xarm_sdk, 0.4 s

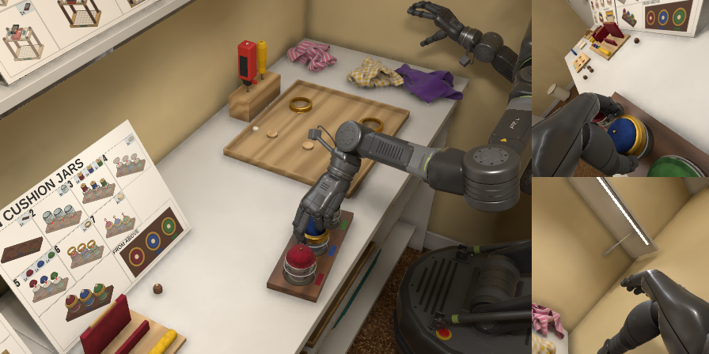R 410 -321 183, 89 -22 -41, 43 9 90, 96, tips 15 -12 123, 21 106 124, 4 106 125, -13 107 122, -28 104 102. L 391 545 75, 0 0 -100, -33 -95 0, 64, tips 15 -7 124, 24 -86 126, 5 -86 125, -10 -41 57, -22 -41 52. Base. Camera 44 1491 1025, 34 -70 -63, -90 -44 0
right.set_servo_cartesian([409.7, -321.3, 182.5, 114.4, 10.2, 80.5])
right.set_gripper_position(850)
right.move_thumb(14.9, -12.1, 123.0)
right.move_index(21.1, 105.7, 124.2)
right.move_middle(4.0, 106.4, 125.3)
right.move_ring(-12.5, 106.7, 121.6)
right.move_little(-28.2, 104.4, 102.2)
left.set_servo_cartesian([391.3, 545.3, 74.6, 180.0, -0.2, -19.1])
left.set_gripper_position(563)
left.move_thumb(15.1, -7.4, 124.5)
left.move_index(23.6, -86.1, 125.5)
left.move_middle(5.4, -86.0, 125.3)
left.move_ring(-10.0, -41.2, 56.8)
left.move_little(-21.8, -41.2, 51.5)
base.move(0.0, 0.0, 0.0)

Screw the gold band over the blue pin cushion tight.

right.set_servo_cartesian([410.0, -320.8, 182.7, 114.4, 10.3, 80.5])
right.move_thumb(14.9, -12.0, 123.1)
right.move_index(21.1, 105.6, 124.3)
right.move_ring(-12.6, 106.7, 121.6)
left.set_servo_cartesian([390.7, 545.2, 70.6, 180.0, -0.1, -63.9])
left.set_gripper_position(447)
left.move_thumb(15.0, -8.2, 124.5)
left.move_index(23.7, -85.6, 125.5)
left.move_middle(5.5, -85.5, 125.2)
left.move_ring(-10.2, -41.3, 56.7)
left.move_little(-21.8, -41.5, 52.0)
base.move(0.0, -0.1, 0.0)
